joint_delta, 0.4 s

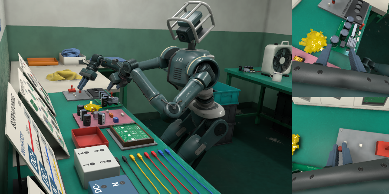R joints 68 33 -53 78 -118 70 5, 661 -168 74, 54 31 -78, 50 -87 0, 11. L joints 53 29 -32 107 -105 87 -13, 498 65 132, 27 -66 -70, -93 -37 -1, 46. Torso joints 262. Base. Camera 768 1534 528, -28 -92 -28, -96 28 5

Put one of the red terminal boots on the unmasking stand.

R513463495413511483450489 L500500500500500500500500 B500500500
